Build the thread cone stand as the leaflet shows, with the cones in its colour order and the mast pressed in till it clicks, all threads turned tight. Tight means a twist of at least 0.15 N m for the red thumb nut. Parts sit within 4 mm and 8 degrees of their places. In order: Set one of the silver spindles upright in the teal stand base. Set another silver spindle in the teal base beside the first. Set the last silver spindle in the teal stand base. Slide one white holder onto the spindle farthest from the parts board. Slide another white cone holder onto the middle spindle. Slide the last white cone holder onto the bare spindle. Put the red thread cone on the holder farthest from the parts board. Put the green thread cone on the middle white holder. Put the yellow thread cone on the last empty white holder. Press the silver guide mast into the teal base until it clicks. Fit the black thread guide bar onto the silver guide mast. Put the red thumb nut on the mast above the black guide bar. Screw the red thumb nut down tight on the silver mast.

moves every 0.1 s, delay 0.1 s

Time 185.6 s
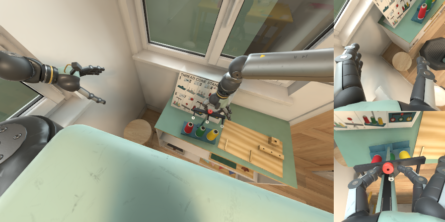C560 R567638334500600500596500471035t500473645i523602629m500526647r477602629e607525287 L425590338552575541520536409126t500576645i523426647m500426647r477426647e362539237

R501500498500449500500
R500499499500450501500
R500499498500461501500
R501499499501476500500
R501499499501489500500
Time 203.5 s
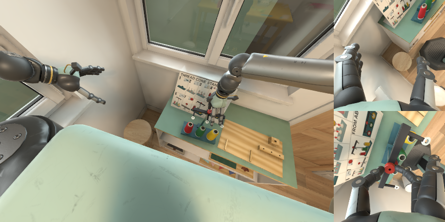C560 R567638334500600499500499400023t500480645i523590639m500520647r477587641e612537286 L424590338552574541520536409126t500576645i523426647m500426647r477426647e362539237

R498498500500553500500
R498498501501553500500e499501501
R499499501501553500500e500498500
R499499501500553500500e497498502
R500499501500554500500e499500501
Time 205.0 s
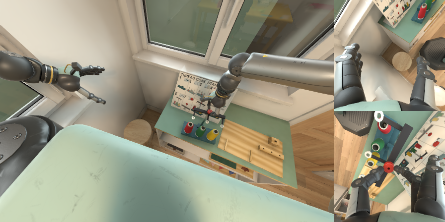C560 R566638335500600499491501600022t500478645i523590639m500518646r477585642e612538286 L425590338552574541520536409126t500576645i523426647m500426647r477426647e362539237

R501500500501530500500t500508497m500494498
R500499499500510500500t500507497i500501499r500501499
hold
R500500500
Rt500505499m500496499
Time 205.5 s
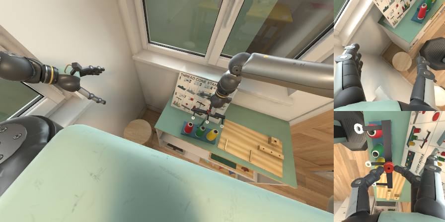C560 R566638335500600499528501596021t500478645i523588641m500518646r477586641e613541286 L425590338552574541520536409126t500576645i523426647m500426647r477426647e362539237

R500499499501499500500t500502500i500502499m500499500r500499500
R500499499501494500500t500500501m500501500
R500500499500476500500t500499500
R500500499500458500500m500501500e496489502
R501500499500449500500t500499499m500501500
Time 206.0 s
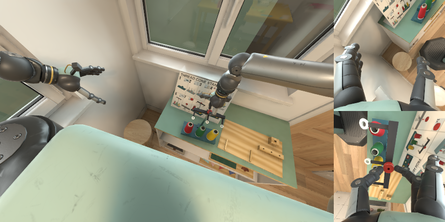C560 R566638335500600500504500600025t500477646i523589640m500519646r477585642e613540286 L425590338552575541520536409126t500576645i523426647m500426647r477426647e362539237

R502499499500447500500t500498499m500503500
R502499499500448501500t500496499i500504497m500506500r500505497e497489501
R501500499500449501500t500496499i500508494r500512493
R500500499501448500500t500497500i500510492r500514491e494486502
R500500498501448500500t500499500r500511492
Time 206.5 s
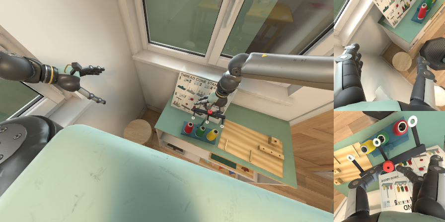C560 R566638335500600500418500558034t500473645i523594636m500524646r477593637e610533286 L425590338552575541520536409126t500576645i523426647m500426647r477426647e362539237

R500498498500448500500i500506495m500501500r500506495
R501499498500448500500t500501500i500504496r500504497e493487502
R501500499500448500500i500503497r500504496
R501500499500447501500r500503497
R501499499500447501500e497496501
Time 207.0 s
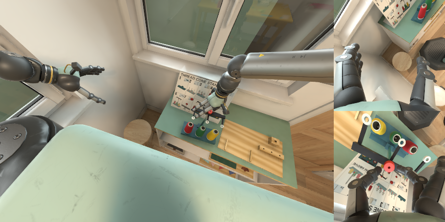C560 R566638335500600500407500463035t500473645i523601630m500525646r477601630e607526287 L425590338552574541520536409126t500576645i523426647m500426647r477426647e362539237

R500499499501448500500
R500499498501448500500e499501501
R501499498500448500500
R501500499500448500500e501503500
R500499499501448501500
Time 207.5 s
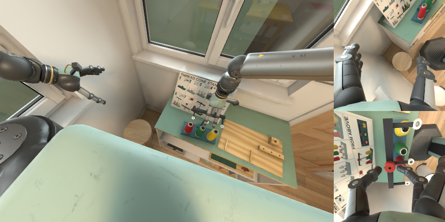C560 R566638335500600500481500402035t500473645i523602629m500525646r477603629e606524287 L425590338552574541520536409126t500576645i523426647m500426647r477426647e362539237

R501500498500448501500e500500500
R501499499500448500500e498501502
R500499499501448500500e498502502
R500499499501447500500e499500501
R501500498500448500500e499501501
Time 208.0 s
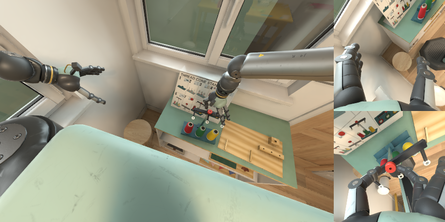C560 R566638335500600500571500430035t500473645i523602629m500525646r477603629e606525287 L425590338552574541520536409126t500576645i523426647m500426647r477426647e362540237

R501500498500447500500e500500500
R501499499500448501500e500501500
R501499499500448501500e500500500
R500499498501448500500
R500499498501450500500
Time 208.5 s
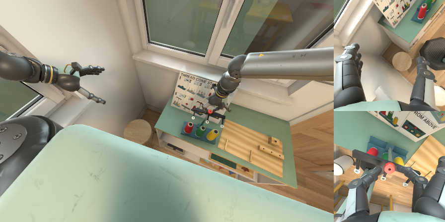C560 R566638335500600500597500522035t500473645i523602629m500525646r477603629e606525287 L425590338552575541520536409126t500576645i523426647m500426647r477426647e362539237

R500499499500462500500
R501499499500476500500
R501500499500488500500
hold
hold
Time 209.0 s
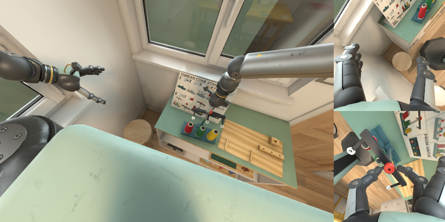C560 R566638335500600500574500567035t500473645i523602629m500525646r477603629e603521288 L425590338552574541520536409126t500576645i523426647m500426647r477426647e362539237

hold
R501499498500501500500t500503500m500497500
R501499499500502500500t500504500m500496500
R501499499500503501500t500504500m500496500
R501499499500506500500t500504500m500496500
R501499499500524500500t500504500m500496500
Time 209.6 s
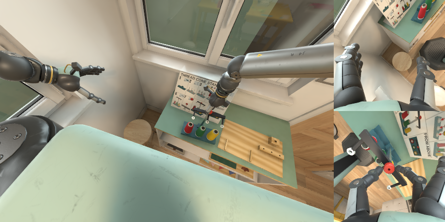C560 R566638335500600500576500565029t500476645i523602629m500522646r477603629e604521288 L425590338552574541520536409126t500576645i523426647m500426647r477426647e362539237

R500500499500543500500t500504500m500496500
R501500498500551500500t500504500m500496500
R501499499500553500500t500501500i500499501m500496499r500499501
R501500498500553500500t500504499i500496503m500491497r500495504
R500500498500554499500t500504498i500494505r500494505e504511500
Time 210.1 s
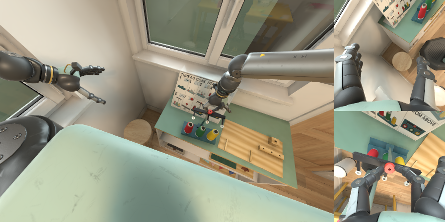C560 R566638335500600500600500496023t500479645i523602629m500520647r477603629e608527287 L425590338552575541520536409126t500576645i523426647m500426647r477426647e362539237

R499499498500553499500t500506498i500494505m500490497r500494505
R499499498500553500500i500494505r500494505
R499499498500553500500i500494505r500494505
R499500499500553500500t500504499i500493505r500493505
R498500499500553500500t500503499i500493504r500493504e501510501
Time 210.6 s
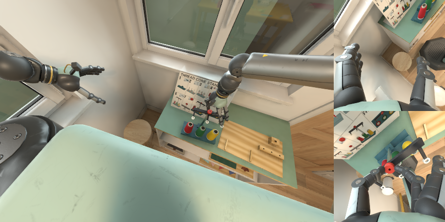C560 R567638335501600500548500413021t500481644i523594636m500519647r477594636e611534286 L424590338552575541520536409126t500576645i523426647m500426647r477426647e361539237

R498499500500554501500i500493504m500491497
R498499500500552500500i500494504r500496502e501504500
R498499501500553500500i500495503r500495503e499501501
R498499501500554500500e499501501
R498499502501554500500e497498502
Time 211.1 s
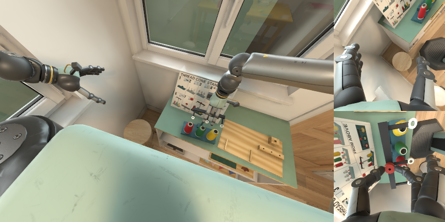C560 R567638334500600499452500412021t500481644i523585642m500520647r477586641e612537286 L424590338552575541520536409126t500576645i523426647m500426647r477426647e361539237

R499500502501553500500
R499499502501553500500e498497501
R500500502500554500500
R500500501500554500500e499502501
R501500500500554500500e500498500
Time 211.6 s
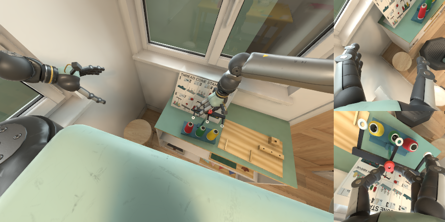C560 R566638335500600500400500495019t500481644i523583643m500517646r477583643e612537286 L425590338552574541520536409126t500576645i523426647m500426647r477426647e362539237

R501500500500553500500
R501501499500553500500e500498500
R501501499500554500500
R500500499500553500500e497498502
R500501499500553500500e497497502
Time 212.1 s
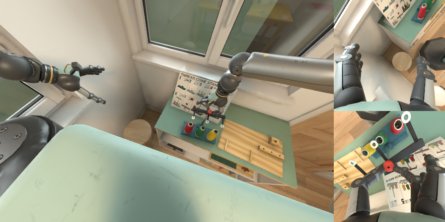C560 R567638335500600500452500588018t500480644i523583643m500515645r477583643e612537286 L425590338552574541520536409126t500576645i523426647m500426647r477426647e362539237

R500501499500553500500
R500501499500550500500t500505499i500501499m500497500r500501499
R500501499500531500500
Rm500496499
hold
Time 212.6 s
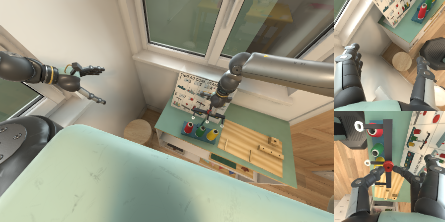C560 R567638335500600499527500596017t500480644i523583642m500515645r477583642e613540286 L425590338552574541520536409126t500576645i523426647m500426647r477426647e362540237

hold
R501499499500500500500t500505498i500499501m500494498r500499501
hold
R500500499i500497502r500497502
Rt500503500m500496499
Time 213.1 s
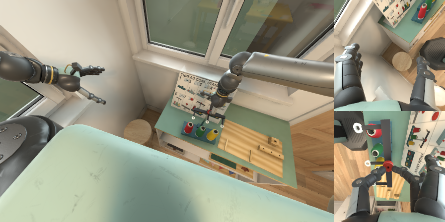C560 R567638335500600499529501596011t500484643i523583643m500512645r477583643e613540285 L425590338552575541520536409126t500576645i523426647m500426647r477426647e362539237

R501499498500500500500
Rr500498501
Ri500499500
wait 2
R500501499501498500500t500500499i500502499m500497499r500502499
R499503499501493500500t500495500i500510495m500503500r500511494
R499503499501475501500t500490501i500517490m500510501r500514492
R500503499500456501500t500489502i500514491m500513502r500513491
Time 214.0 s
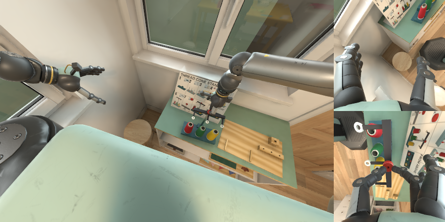C560 R567638335501600500524500597011t500484643i523582643m500513645r477583643e613540286 L425590338552574541520536409126t500576645i523426647m500426647r477426647e362540237

R501502498500446500500t500487503i500513491r500511492e496489502
R501502497500445500500t500487503i500509493r500510492
R502503497500445500500t500487503
R501500498501444500500t500494501e495488502
R500499499501445500500t500501500r500502498
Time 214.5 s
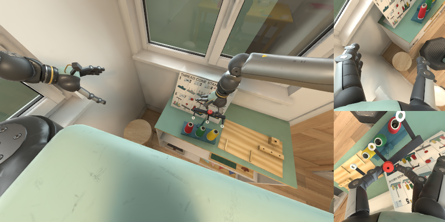C560 R566639335500600499428500569038t500470646i523602629m500525647r477601630e611533286 L425590338552575541520536409126t500576645i523426647m500426647r477426647e362539237

R500499499501445500500e492486503
R500500499500446501500
R501499498500446501500t500502499
R501500499500445500500e491486503
R501500499500446500500e492490503
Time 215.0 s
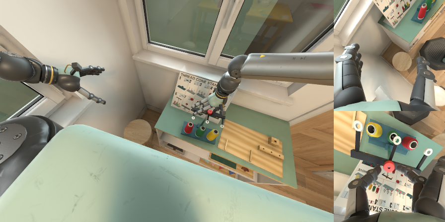C560 R566639335500600500402500482036t500472645i523603629m500525647r477603629e608528287 L425590338552574541520536409126t500576645i523426647m500426647r477426647e362539237

R500499499501445500500e497496501
R501499498501445500500e500501500
R501499498500446500500
R501500499500445501500e499501501
R500500499501445501500e501502500
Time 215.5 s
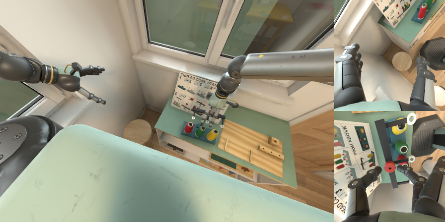C560 R566639335500600500465500406035t500473645i523603629m500525647r477603629e606525288 L425590338552575541520536409126t500576645i523426647m500426647r477426647e362539237

R501500498501445500500e500503501
R501499499500445500500
R501499499500445500500e499501501
R500500499501446500500
R500500498500448500500e500501500
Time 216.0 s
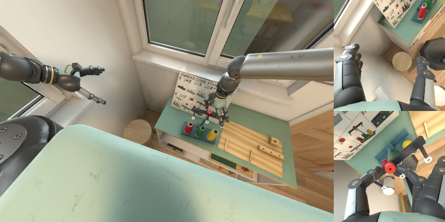C560 R566639335500600500564500423035t500473645i523603629m500525647r477603629e606525288 L425590338552574541520536409126t500576645i523426647m500426647r477426647e362540237

R501499499500461500500e502504500
R501500498500475501500
R501499499500488501500
hold
hold
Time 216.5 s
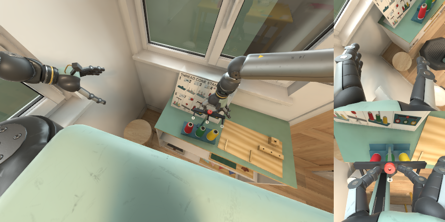C560 R566639335500600499597500476035t500473645i523603629m500525647r477603629e606525288 L425590338552575541520536409126t500576645i523426647m500426647r477426647e362540237

hold
R501499498501501500500t500503500m500496500
R502499498501502500500t500504500m500495500
R502499498500502500500t500504500m500495500
R501499499500505500500t500504500m500495500
R501499499500521500500t500504500m500495500
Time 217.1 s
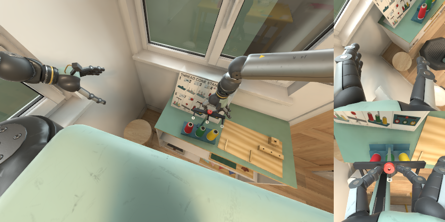C560 R567639334500600500596500474028t500475645i523603629m500521647r477603629e607525287 L425590338552575541520536409126t500576645i523426647m500426647r477426647e362540237

R501499499500538500500t500504500m500495500
R500500499500545500500t500499500m500499499
R500500498500546500500t500507498i500499501m500486495r500497502
R500499498500547500500t500515494i500496504m500473487r500494505
R499499499500547500500t500522491i500492506m500465482r500494505
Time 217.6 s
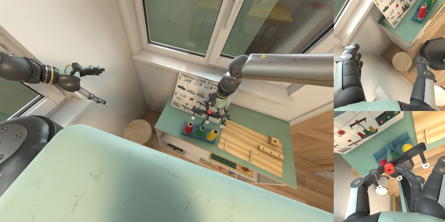C560 R567639335500600500561500420023t500478645i523602629m500519647r477602629e610530286 L425590338552575541520536409126t500576645i523426647m500426647r477426647e362540237

R499499499500546500500i500492506r500494505
R498499500500546500500i500494505r500494505e502508500
R498502502500547500500t500512495i500493504m500474487r500493505
R499502502500546500500i500493504m500473486r500493504
R499502503500546501500t500513494i500494504m500471485r500493504
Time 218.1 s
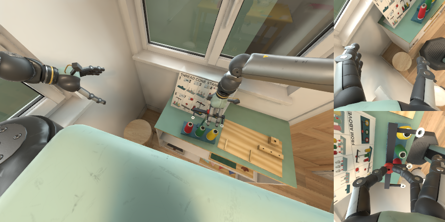C559 R567638334501600500476500403010t500486642i523593637m500514645r477593637e612536287 L424590338552574541520536409126t500576645i523426647m500426647r477426647e362540238

R499502503501545501500t500514494i500493504m500470484r500493504e498499501
R499502503501536500500i500493504r500493504
R500502503501526500500t500514493r500493504
R500502503501523500500i500495503r500493503
R500502503501523500500i500495502
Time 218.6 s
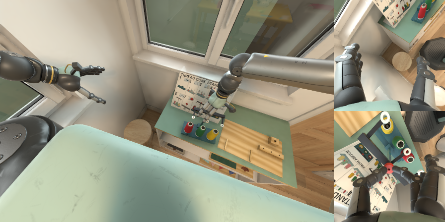C559 R567638334500600499418500443010t500486642i523582643m500514645r477583643e613537286 L425590338552574541520536409126t500576645i523426647m500426647r477426647e362540238

R501502503501522500500e499501501
R501502503501522500500e498493501
R501502502500522500500
R501502502500522500500
R502502503501522500500
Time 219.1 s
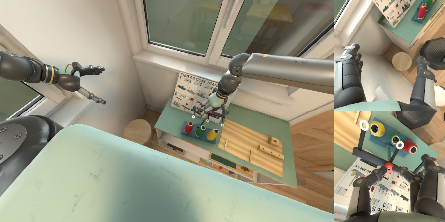C559 R567638334500600499401500487011t500486642i523577645m500514645r477578645e613538286 L425590338553574541520536409126t500576645i523426647m500426647r477426647e362540238

R503502502501522500500e502503499
R503502501501522500500e500500500
R503502501501522500500e496494502
R503502501501522499500
R503502502501522499500
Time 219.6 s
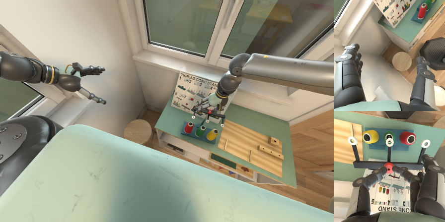C559 R566638334500600499403500524011t500486642i523577645m500514645r477578645e613538286 L425590338553574541520536409126t500576645i523426647m500426647r477426647e362540238

R504502502500522500500
R505502502500522500500e500502500
R505502501501522499500e498495501
R505502500501522499500e498495501
R505502501501522499500e500499500
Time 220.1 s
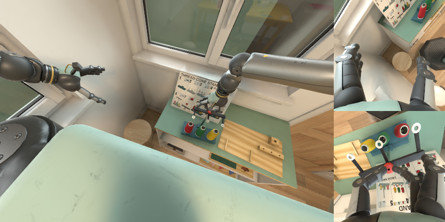C560 R566638335500600499421500561011t500486642i523577645m500514645r477578645e613538286 L425590338553574541520536409126t500576645i523426647m500426647r477426647e362540238

R506502501500522500500e500503500
R506502501500523500500
R506502501501523499500
R506502501501522499500e498496501
R507502500500522499500e496493502
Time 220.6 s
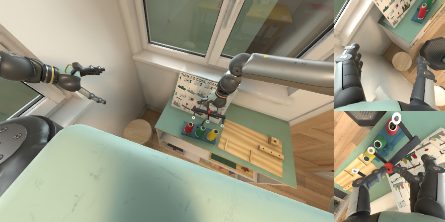C560 R566638335499600500454500589011t500485642i523577645m500513645r477578645e613539286 L425590338553574541520536409126t500576645i523426647m500426647r477426647e362540238

R507502500500522499500e500499500
R507502500500522499500e501504500
R507502499500523499500
R506502499500522499500
R506502498500522499500
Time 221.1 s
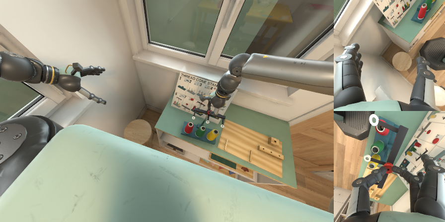C560 R566639335499600500494500600011t500484643i523577645m500513645r477578645e613539286 L425591338553574541520536409126t500576645i523426647m500426647r477426647e362540237

R506502498500522499500
R506502498500522498500
R506502497500521498500
R505502497500513499500
hold
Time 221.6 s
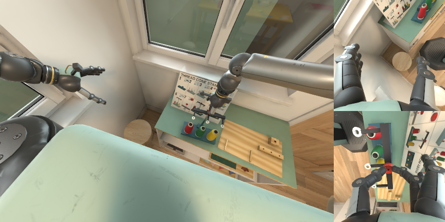C560 R566639335500600500535500594011t500484643i523577645m500512645r477578645e614542285 L425591338553574541520536409126t500576645i523426647m500426647r477426647e362540237

hold
hold
R501499499500500500500
hold
hold
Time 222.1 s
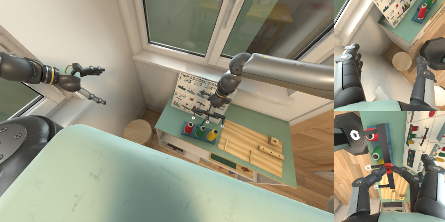C560 R566639335499600500539501592010t500484643i523577645m500512645r477578645e614542285 L425591338552574541520536409126t500576645i523426647m500426647r477426647e362540237

hold
R500499499500500500500
hold
hold
hold
R501499498
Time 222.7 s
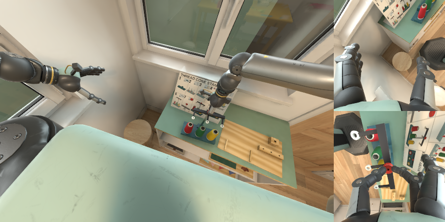C560 R566639335499600500539501592010t500484643i523577645m500512645r477578645e613542285 L425591338552575541520536409126t500576645i523426647m500426647r477426647e362540237

R502500497500498499500t500514494i500503499m500476487r500503499
R504501496500494499500t500503498i500513493m500491495r500511495
R504502496500478499500t500492502i500518490m500508501r500518490
R504502497501461499500t500489502i500520487m500513501r500517489
R504502497501452500500t500487503i500515489m500516502r500513491e498490501
R503503497500451500500t500486503m500511502r500510492e496488502
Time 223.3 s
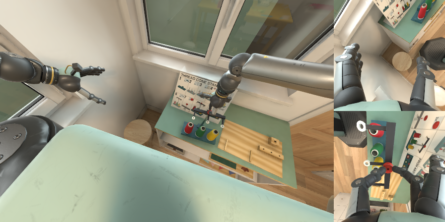C560 R567639335500600501499499600021t500481643i523596634m500519646r477595635e613539285 L425591338553574541520536409126t500576645i523426647m500426647r477426647e362539237

R502503497500451500500t500486503m500504501
R500500499500451500500t500495501
R500498499500451500500t500501500m500499500r500502498
R500500498501452500500e495488502
R501500498501452500500t500503500
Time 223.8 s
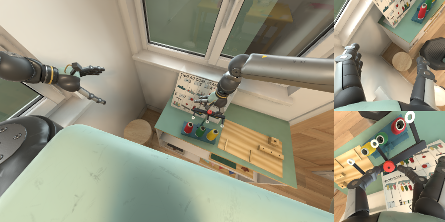C560 R567639335500600499425500566039t500469645i523602629m500526647r477601631e611535286 L425590338552575541520536409126t500576645i523426647m500426647r477426647e362540237

R501499499500452500500
R501499499500453500500
R500500499500452500500e494488502
R500500499500452500500
R500499499500454501500
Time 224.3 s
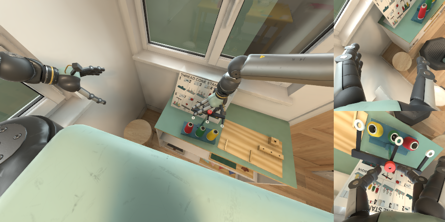C560 R567639335500600500404500472036t500472645i523602629m500526647r477601631e607528287 L425590338552575541520536409126t500576645i523426647m500426647r477426647e362540237

R501499498500465501500e495491501
R501500498501478500500
R501500499501489500500
R501499499500496500500
hold
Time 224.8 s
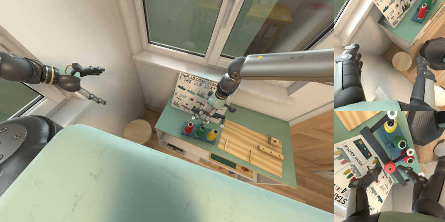C560 R567640335500600500428500431036t500472645i523602629m500526647r477601631e606525288 L425591338552574541520536409126t500576645i523426647m500426647r477426647e362540237

hold
R500499497500501500500t500503500m500498500r500502498
R500499496500502500500t500506500m500495500
R501499497500503500500m500495500
R501499498500504500500t500506500m500495500
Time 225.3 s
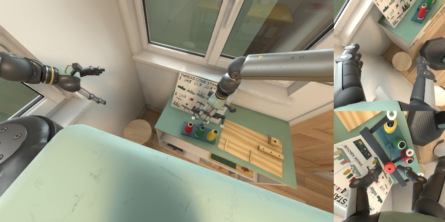C560 R567639334500600500427500432030t500475645i523602629m500523647r477600631e606525287 L425591338552574541520536409126t500576645i523426647m500426647r477426647e362540237

R501499498501510500500t500506500m500494500
R501499499501517500500t500506500
R500499499500520500500t500506498m500492497r500502498
R500500499500521500500t500513494i500495504m500479491r500499501
R501500499500521500500t500521490i500494505m500467483r500496503e500504501
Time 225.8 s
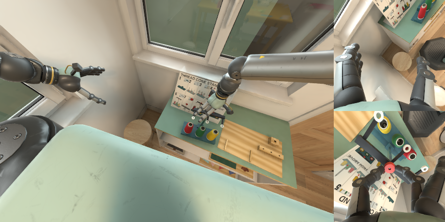C560 R567639334500600500411500454023t500480646i523602629m500520647r477600631e608527287 L425591338552575541520536409126t500576645i523426647m500426647r477426647e362540237

R501499499500521500500t500523489i500494505m500466482r500494505
R501499499500521500500i500494505m500466482r500493505
R501500499500520500500t500521491i500494505m500468484r500494505
R503503498500521500500t500514494i500493505m500475488r500494504
R503503498500521500500t500515493i500493504m500474487r500494504
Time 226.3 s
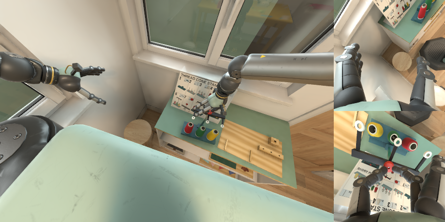C560 R567639334500600500400500492009t500487642i523594637m500513644r477592638e609529287 L425591338553574541520536409126t500576645i523426647m500426647r477426647e362540237

R503503498500520500500t500516493i500495503m500473486
R503503498499521500500t500516492i500494503m500472485r500496502
R503503498499521500500i500493504r500497502e500504501
R503503498500521500500
R503503498500521499500i500494503r500497502
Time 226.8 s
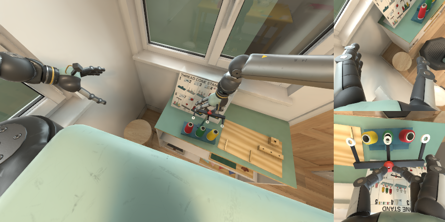C560 R567639334499600500407499536009t500487643i523583643m500514645r477586642e611532286 L425591338553574541520536409126t500576645i523426647m500426647r477426647e362540237

R503503498500520499500r500499501
R503503498500520500500
R503502498499521500500i500498501r500501499
R503502498499521500500r500504498
R503502497500521499500
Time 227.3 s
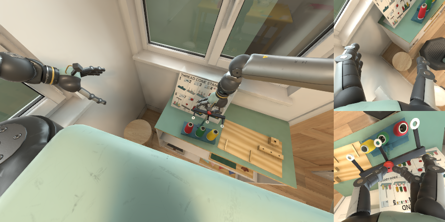C560 R566639334499600500425500566010t500487643i523579645m500514645r477584643e612535286 L425591338552574541520536409126t500576645i523426647m500426647r477426647e362540237

R502502497500520499500e499503501
R502502497499521500500
R503502497499521500500
R503502497500521500500
R502502497500521499500
